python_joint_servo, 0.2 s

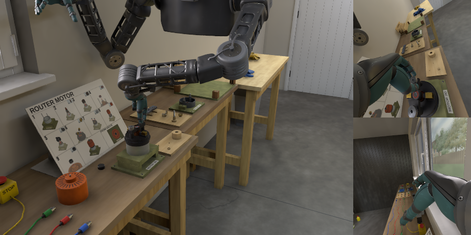R joints 7 27 28 142 49 -78 44, 475 -318 1426, 56 55 -62, 83 -40 39, 96, tips 15 -12 123, 21 106 124, 4 106 125, -13 107 122. L joints 56 7 -87 77 95 -81 -91, 347 -86 1027, 1 1 -100, 92 40 1, 23, tips 16 -27 124, 24 -65 125, 6 -64 125, -10 -43 56. Torso joints 756. Base. Camera 1327 596 1548, -81 -43 -40, -47 88 -1
right.servo_j([0.115, 0.468, 0.495, 2.472, 0.850, -1.356, 0.776])
right.gripper.move(0.096)
right.move_thumb(0.015, -0.012, 0.123)
right.move_index(0.021, 0.106, 0.124)
right.move_middle(0.004, 0.106, 0.125)
right.move_ring(-0.013, 0.107, 0.122)
left.servo_j([0.982, 0.128, -1.512, 1.346, 1.650, -1.408, -1.589])
left.gripper.move(0.023)
left.move_thumb(0.016, -0.027, 0.124)
left.move_index(0.024, -0.065, 0.125)
left.move_middle(0.006, -0.064, 0.125)
left.move_ring(-0.010, -0.043, 0.056)
torso.move(0.756)
base.move(0.000, 0.000, 0.000)

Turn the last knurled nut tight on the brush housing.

right.servo_j([0.112, 0.466, 0.494, 2.472, 0.848, -1.354, 0.775])
left.servo_j([0.918, 0.288, -1.479, 1.558, 1.515, -1.126, -1.122])
left.gripper.move(0.025)
left.move_thumb(0.015, -0.026, 0.124)
left.move_index(0.024, -0.067, 0.125)
left.move_middle(0.006, -0.066, 0.125)
left.move_ring(-0.010, -0.042, 0.061)
torso.move(0.757)
